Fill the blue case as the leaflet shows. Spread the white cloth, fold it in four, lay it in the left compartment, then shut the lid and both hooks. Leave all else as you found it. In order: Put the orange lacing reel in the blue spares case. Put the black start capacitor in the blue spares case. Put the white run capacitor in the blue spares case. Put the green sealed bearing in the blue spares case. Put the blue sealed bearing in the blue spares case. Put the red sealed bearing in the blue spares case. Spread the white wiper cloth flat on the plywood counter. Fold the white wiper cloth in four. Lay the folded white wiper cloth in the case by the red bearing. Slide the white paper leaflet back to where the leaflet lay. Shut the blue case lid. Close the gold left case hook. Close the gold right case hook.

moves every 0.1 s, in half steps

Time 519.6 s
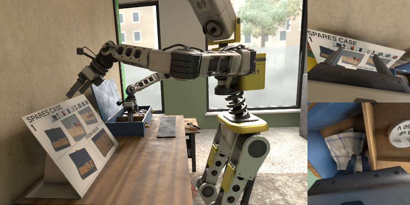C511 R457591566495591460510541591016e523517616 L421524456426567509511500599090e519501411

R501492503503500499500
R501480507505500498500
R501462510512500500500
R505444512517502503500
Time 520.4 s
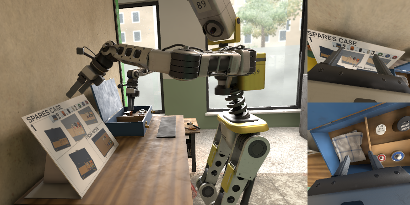C511 R459567570484598486511516598067e525502620 L421524456426567509512500599090e519501411

R501404510528502520500
R500408509525502521500
R500430509518502517500
R499454506512500511500
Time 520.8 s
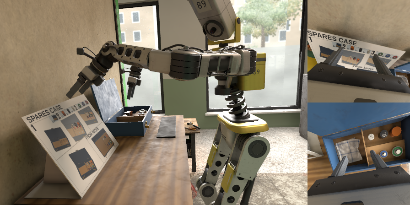C511 R459549572470595502511502599068e527494621 L421524456426567509512500599090e519501411

R499478502
R498494499502500501500
R500502500
hold
hold
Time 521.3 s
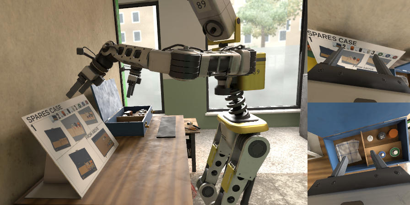C511 R459548573469595504511500599068e527492621 L421524456426567509511500599090e519501411

hold
R494488503 L483504502
R484474507 L462508506
R469454510 L433514509
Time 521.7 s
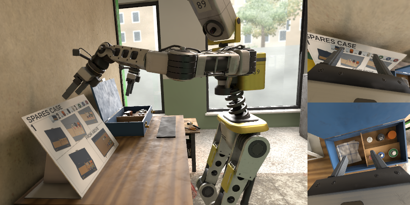C511 R457544574469595504511500599068e527492621 L415525457426567509512500599090e517501414

R457436515 L412518510
R453426519 L412524510
R453426519 L425528511
R451422518 L455532507
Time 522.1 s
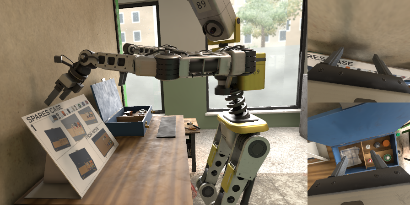C511 R446528577469595503511500599068e523487616 L398530459427567509512500599090e508502433

R450422520 L483530502
R444432519 L505520496
R436448519 L519508495
R427470519 L532502495e517500445
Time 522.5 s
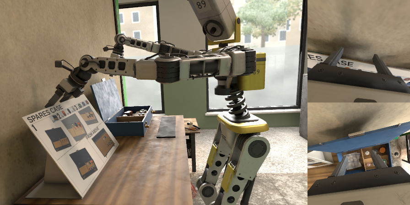C511 R434515581470595503511500599068e517482606 L400534458426567509512500599090e508505433

R426490518 L542500494e521496438
R437500515 L554502494
R453502510 L562502491
R474502506 L565502490
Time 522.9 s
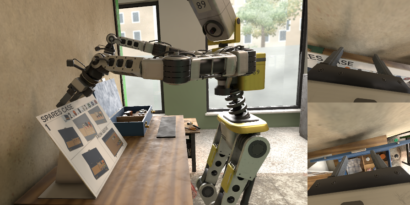C511 R422515584470595503511501599068e508482589 L412533457426567508511500599090e514505419

L565502490
L564502492
L561502493
L548502492
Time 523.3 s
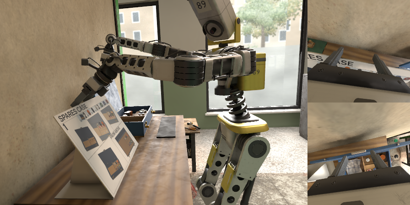C511 R421515584469595503511500599068e508482587 L425533455426567509511500599090e522506408

L532502495
L519496499
L509486500
L510470499e507484492
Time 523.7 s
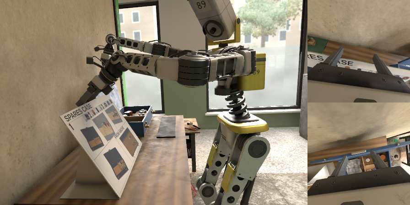C511 R421515584469595503511500599068e508482587 L429532455426567509511500599090e524505404

L521460496e511478488
L544462495e523480476
L566470493e536486465
L579476489
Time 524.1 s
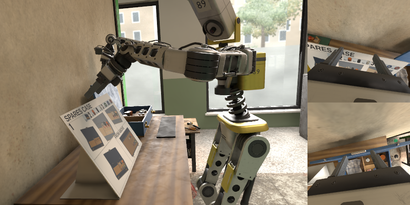C511 R421515584469595503511500599068e508482587 L440524453426567509511500599090e529501400

L582482489
L567486491
L547490494
L524494498
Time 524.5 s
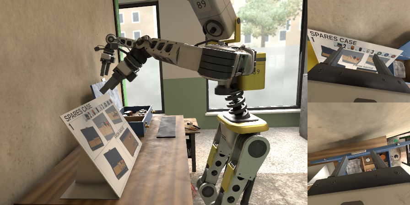C511 R421515584469595503511500599068e508482587 L453521452426567509511500599090e537501393

hold
hold
R497506501 L500502500
R495512502
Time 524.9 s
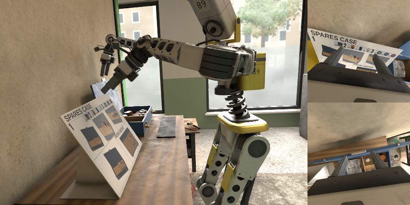C511 R421516584469595503511500599068e508482587 L453521452426567509511500599090e538501393

R493522501
R490528501
R490526501
R494518499
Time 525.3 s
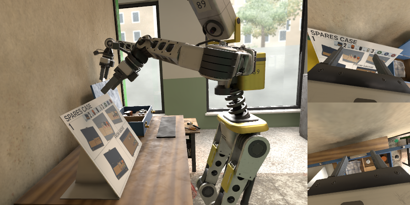C511 R419521584469595503511500599068e506485586 L453522452426567509511500599090e538501392

R498508499
hold
R499500502
R500500500500500500477
